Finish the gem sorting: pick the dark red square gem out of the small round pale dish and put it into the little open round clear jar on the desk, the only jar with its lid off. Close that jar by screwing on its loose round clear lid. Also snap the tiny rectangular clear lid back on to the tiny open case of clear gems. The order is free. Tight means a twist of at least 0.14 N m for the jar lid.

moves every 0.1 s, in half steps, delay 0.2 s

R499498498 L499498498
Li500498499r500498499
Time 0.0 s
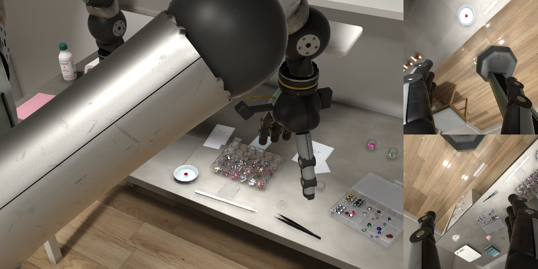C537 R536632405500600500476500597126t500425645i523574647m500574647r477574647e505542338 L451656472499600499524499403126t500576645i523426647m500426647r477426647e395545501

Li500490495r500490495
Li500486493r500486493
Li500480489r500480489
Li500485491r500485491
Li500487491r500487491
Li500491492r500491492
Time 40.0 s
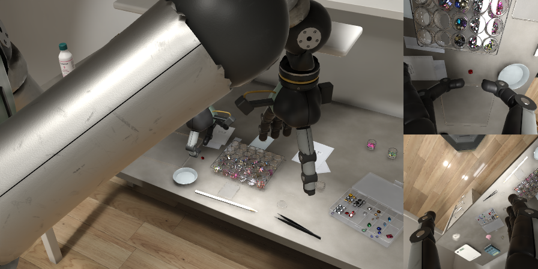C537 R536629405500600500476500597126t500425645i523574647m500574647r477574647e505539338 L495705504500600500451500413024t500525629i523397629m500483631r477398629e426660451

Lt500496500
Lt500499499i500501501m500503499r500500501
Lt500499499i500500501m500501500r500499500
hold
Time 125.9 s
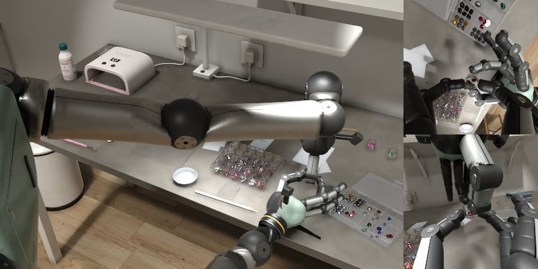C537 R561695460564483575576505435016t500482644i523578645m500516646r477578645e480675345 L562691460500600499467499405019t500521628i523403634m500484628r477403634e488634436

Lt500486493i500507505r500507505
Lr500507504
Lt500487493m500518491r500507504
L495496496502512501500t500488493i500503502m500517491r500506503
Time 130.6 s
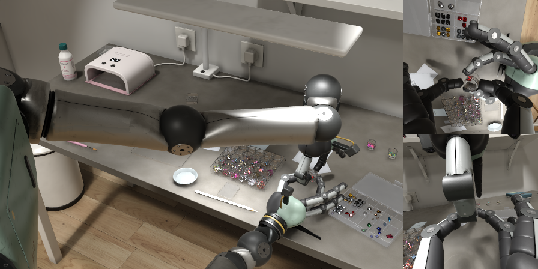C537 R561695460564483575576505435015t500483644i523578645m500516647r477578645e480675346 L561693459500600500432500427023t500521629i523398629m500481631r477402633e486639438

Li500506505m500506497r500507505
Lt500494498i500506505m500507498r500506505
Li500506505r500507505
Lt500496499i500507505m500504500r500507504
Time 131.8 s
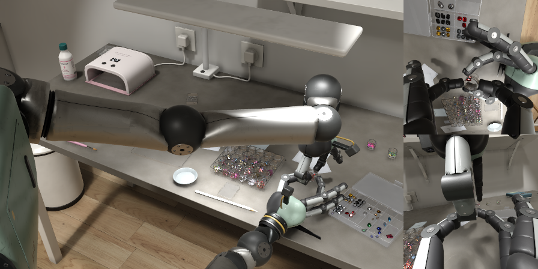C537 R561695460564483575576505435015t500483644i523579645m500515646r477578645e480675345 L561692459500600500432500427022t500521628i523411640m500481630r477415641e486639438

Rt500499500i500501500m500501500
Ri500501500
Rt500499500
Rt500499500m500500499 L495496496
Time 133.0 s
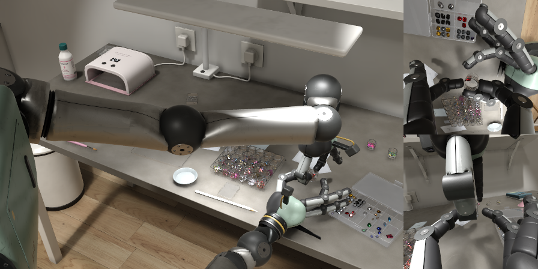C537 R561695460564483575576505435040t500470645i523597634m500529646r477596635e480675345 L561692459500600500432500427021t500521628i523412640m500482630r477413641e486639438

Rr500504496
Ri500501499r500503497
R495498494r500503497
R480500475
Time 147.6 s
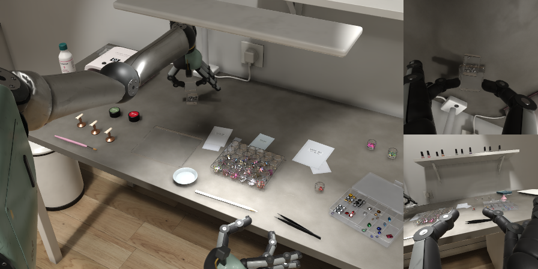C537 R525692418564483575576505435042t500470645i523602629m500529646r477599632e473686292 L487701581505599514400504501034t500527629i523411640m500475631r477422645e446642493

Lr500493496
Lr500493496
Li500497498r500495497
L497496495
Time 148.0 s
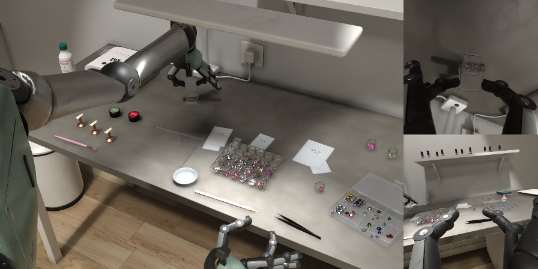C537 R525692418564483575576505435042t500470645i523602629m500529646r477599632e473686292 L487701581504599515400504502034t500527629i523408638m500475631r477416642e446643493

hold
Lr500498499
hold
hold
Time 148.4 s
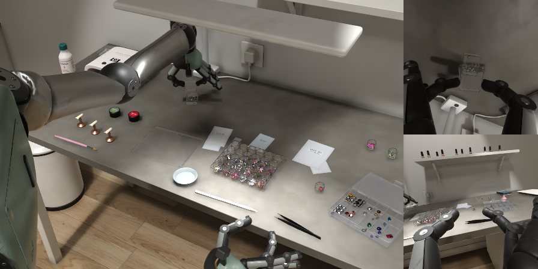C537 R525692418564483575576505435042t500470645i523602629m500529646r477599632e473686292 L486701581504599515400504502034t500527629i523406637m500475631r477413640e446643493

L499512496504504493500
L497526495510508486500
L497532495511508484500m500505498
L495526496508506488500e500534477
L497518497507504492500r500501500
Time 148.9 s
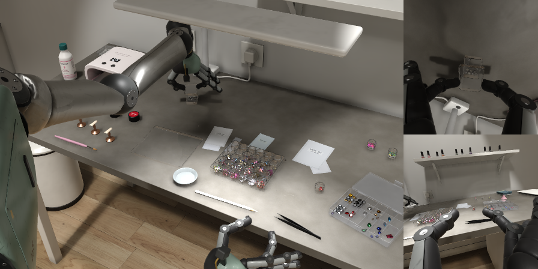C537 R525692418564483575576505435042t500470645i523602629m500529646r477599632e473686292 L487706581513597520401512506034t500527629i523406637m500475631r477412640e445652488

L499510496506504495500
L497504497503502497500
hold
hold
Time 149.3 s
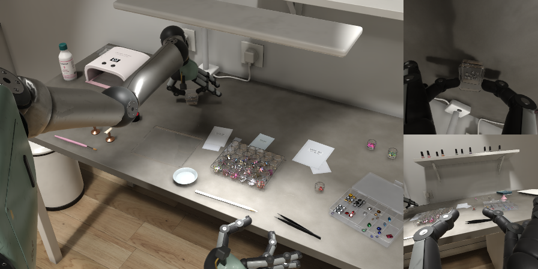C537 R525692418564483575576505435042t500470645i523602629m500529646r477599632e473686292 L486709581518596523402516509034t500527629i523406637m500475631r477414640e445656486

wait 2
L499498498
L499502498
L499506498
L501508496
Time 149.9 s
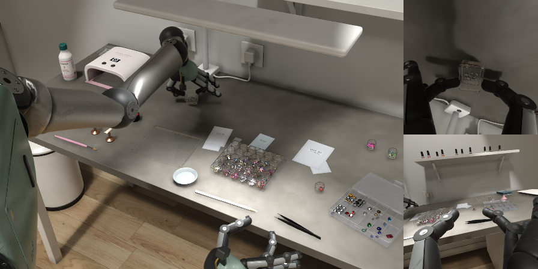C537 R525692418564483575576505435042t500470645i523602629m500529646r477599632e473686292 L486710581518596523402516509034t500527629i523406637m500475631r477413640e445656486

L501504498
hold
L499496502
L502496501
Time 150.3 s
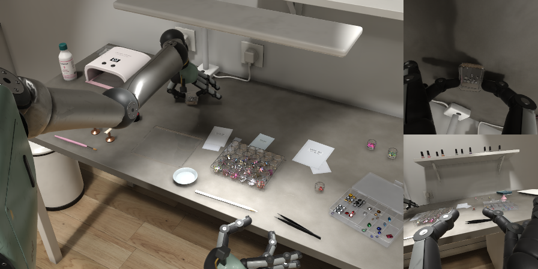C537 R525692418564483575576505435042t500470645i523602629m500529646r477599632e473686292 L487711581518596523402516509034t500527629i523406637m500475631r477413640e445656486

L502496501
L502498501
hold
hold
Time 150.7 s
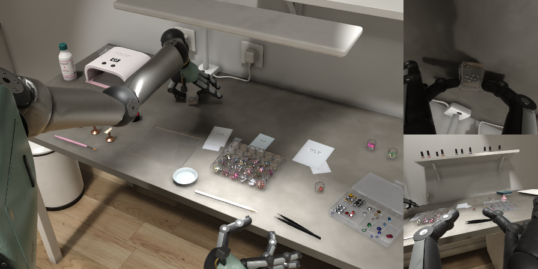C537 R525692418564483575576505435042t500470645i523602629m500529646r477599632e473686292 L487711582518596523402516509034t500527629i523406637m500475631r477413640e445655486

hold
hold
L499498496
L499500496
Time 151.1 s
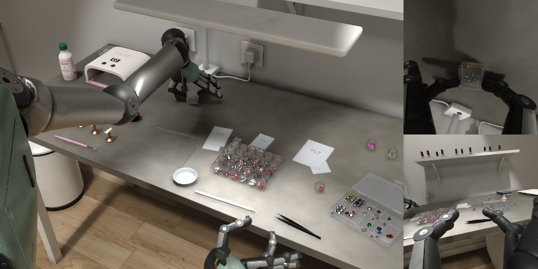C537 R525692418564483575576505435042t500470645i523602629m500529646r477599632e473686292 L487711582518596523402516509034t500527629i523406637m500475631r477413640e445655486

L501500498499500504500
L501500498498500506500r500499500
L501500498498500506500
L499500498498500506500
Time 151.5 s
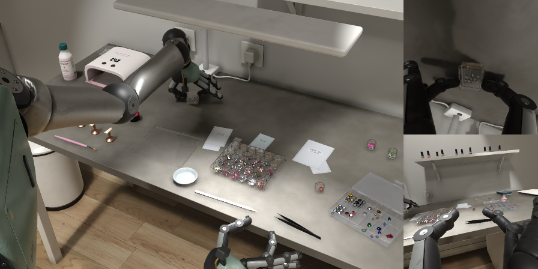C537 R525692418564483575576505435042t500470645i523602629m500529646r477599632e473686292 L488712582515596522401513509034t500527628i523406637m500475631r477413640e446653487

L499500498498500506500t500497499m500506497r500502501
L501500498498500506500i500502501m500507497r500504502
L501500498498500508500t500496499i500503502m500508496r500506503
L499500498498500506500i500503502m500509496r500506503
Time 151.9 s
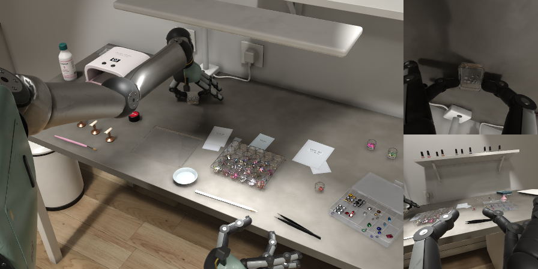C537 R525692418564483575576505435042t500470645i523602629m500529646r477599632e473686292 L488712582510597520401509509034t500527628i523408638m500475631r477415641e446650489

L498500499499500504500t500495499i500505503m500510496r500505503
Li500505503r500504502
Li500505503
Li500505503r500502501
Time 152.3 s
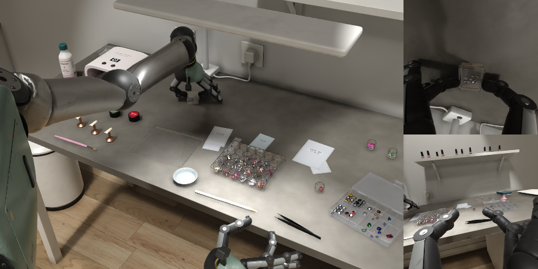C537 R525692418564483575576505435042t500470645i523602629m500529646r477599632e473686292 L488712582508598520401506509034t500527628i523413641m500475631r477420644e447646491

hold
L497498495
hold
hold
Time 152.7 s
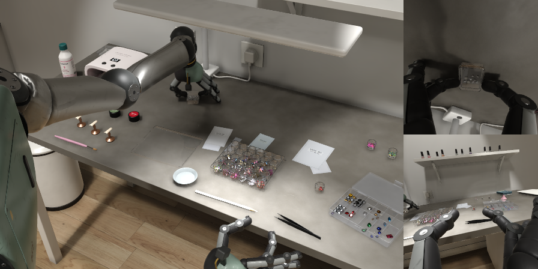C537 R525692418564483575576505435042t500470645i523602629m500529646r477599632e473686292 L488712582508598520401506509034t500527628i523416643m500475631r477422645e447647491

L497498495
hold
L497500495
hold
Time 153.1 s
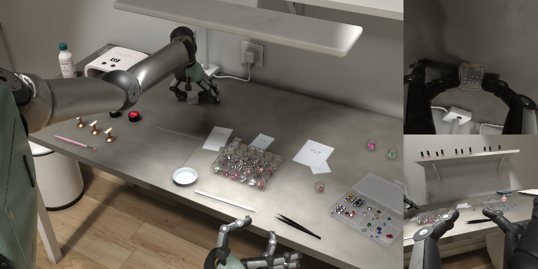C537 R525692418564483575576505435042t500470645i523602629m500529646r477599632e473686292 L488712582508598520401506509034t500527629i523417643m500475631r477422645e447647490

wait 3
L499496498
L499492498501500498500
L497488495506500493500
L496488493510500486500
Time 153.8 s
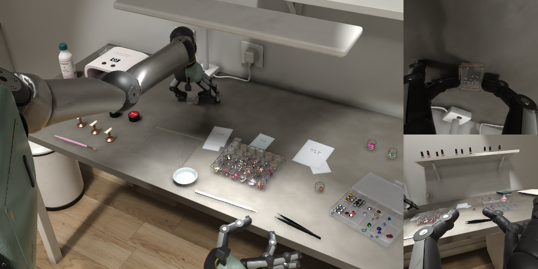C537 R525692418564483575576505435042t500470645i523602629m500529646r477599632e473686292 L488712582508598519401506509034t500527629i523417643m500475631r477422645e446648490

L494490492513500483500
L493494496513500485500
L495500496
L497504497
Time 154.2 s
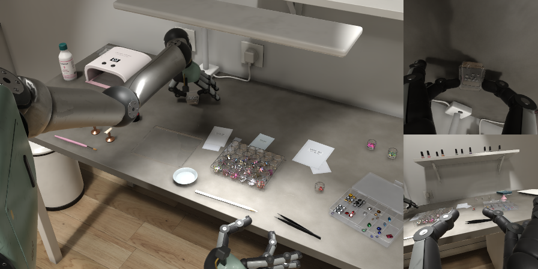C537 R525692418564483575576505435042t500470645i523602629m500529646r477599632e473686292 L487710581519594528402516510034t500527629i523417643m500475631r477422645e445659483

L498504499
hold
hold
hold
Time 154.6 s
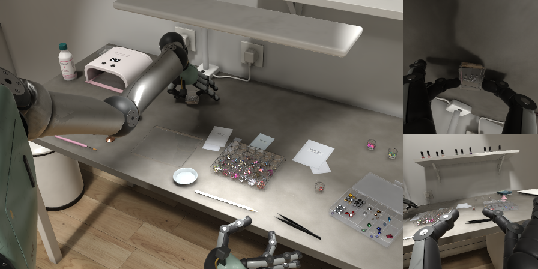C537 R525692418564483575576505435042t500470645i523602629m500529646r477599632e473686292 L487711581519594528402517510034t500527629i523417643m500475631r477422645e445660483

hold
L501498498
L502498501
L502496501
hold
L501496498501498498500
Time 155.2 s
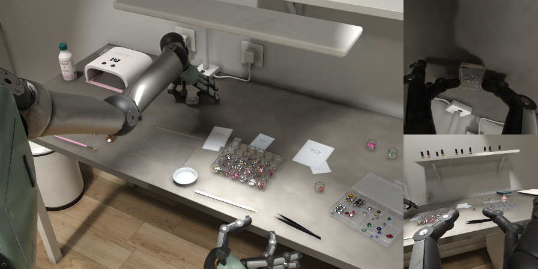C537 R525692418564483575576505435042t500470645i523602629m500529646r477599632e473686292 L487711582519594528402517510034t500527629i523417643m500475631r477422645e445659483

hold
hold
hold
hold
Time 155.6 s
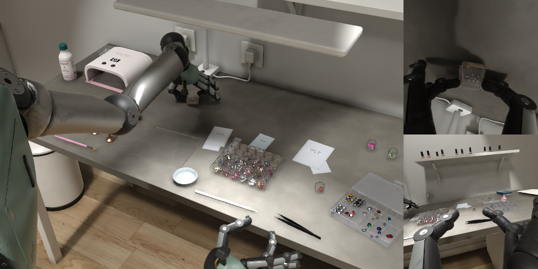C537 R525692418564483575576505435042t500470645i523602629m500529646r477599632e473686292 L488711582519594528402518509034t500527629i523417643m500475631r477422645e445659483

L500496500499500502500t500494497i500501500m500508497
L502498501498502506500
L500498500498502508500
L501500498496500507500i500503501m500509497
L501498498495500509500
L499498498495500509500
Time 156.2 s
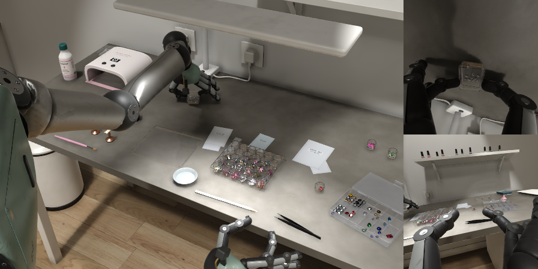C537 R525692418564483575576505435042t500470645i523602629m500529646r477599632e473686292 L488712582515595526401513510034t500527628i523418644m500475631r477422645e446656485

L499500496495500509500i500502501
L499500498495500509500
L499500498495500509500
hold
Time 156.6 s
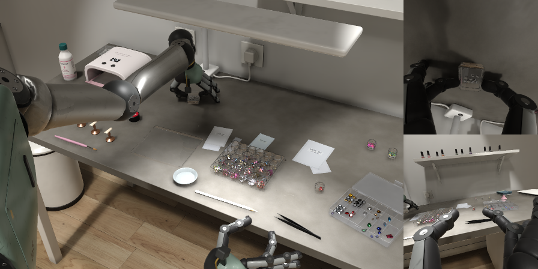C537 R525692418564483575576505435042t500470645i523602629m500529646r477599632e473686292 L488712582509597523401507509034t500527628i523421645m500475631r477422645e447650489

Le507484504
hold
hold
L499498496501500502500
